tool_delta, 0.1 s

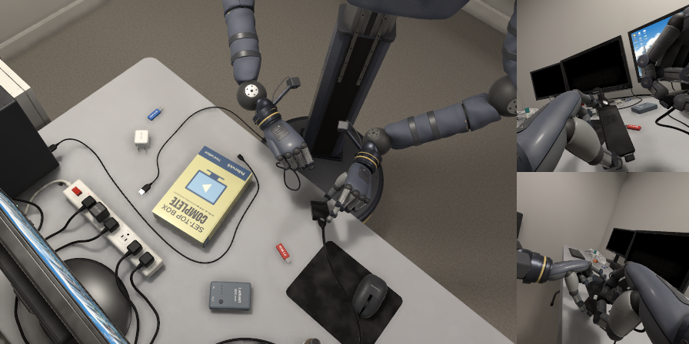R 186 914 512, 53 76 -39, 27 -58 -77, 0, tips 18 34 107, 19 54 108, 6 45 64, -10 43 57, -22 41 52. L 235 957 423, -60 61 -52, 4 67 74, 61, tips 15 5 124, 15 -97 125, 7 -45 63, -10 -43 56, -22 -42 51. Base. Camera 1028, 6 88 48, 100 -7 0

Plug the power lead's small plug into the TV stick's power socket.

R468505516502486507500t500506497i500494497m500500500r499500499l500500500 L500500500500500500485t502466501i502532500m500500500r500500500l500500500 B500500500
